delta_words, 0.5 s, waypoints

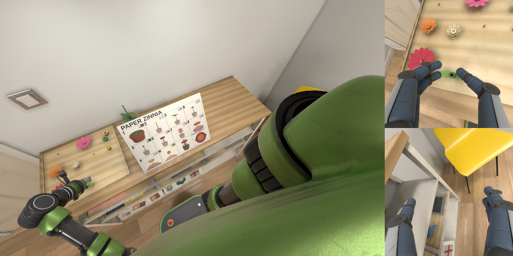R 441 859 369, 42 63 65, 62 33 -71, 126, tips 0 -75 146, 12 74 147, -12 74 147. L -538 717 138, -52 79 33, 78 27 57, 27, tips 0 23 146, 12 -22 147, -12 -21 147. Base. Camera 1660, 0 85 53, 100 0 0

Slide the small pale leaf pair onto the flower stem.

R away 1 L down 12 near 1 tipaway 0 close 2t500498500i500502500m500501500 B500500500
